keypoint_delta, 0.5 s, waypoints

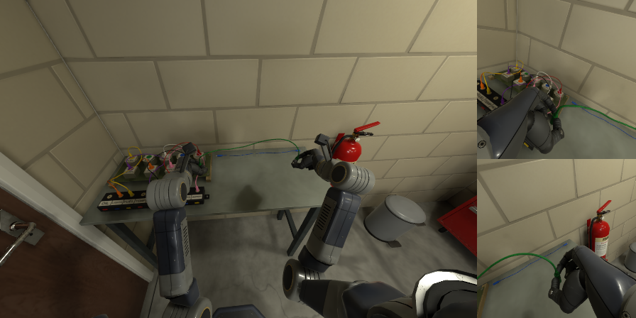R 210 402 447, -58 65 50, 65 0 76, 1, tips 18 35 106, 18 56 108, 7 45 63, -10 43 56, -22 42 51. L -130 402 419, 51 61 61, 76 0 -65, 0, tips 18 -36 105, 19 -56 107, 7 -45 63, -10 -43 56, -22 -42 50. Base. Camera 624, 0 66 75, 100 0 0

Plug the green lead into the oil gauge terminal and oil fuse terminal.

R474500541494500487485500482t501507497i501493496m500500500r500499500l501498501 L497498526510503487505504495t503485493i504517486m500501500r500501501l500500500 B500500500
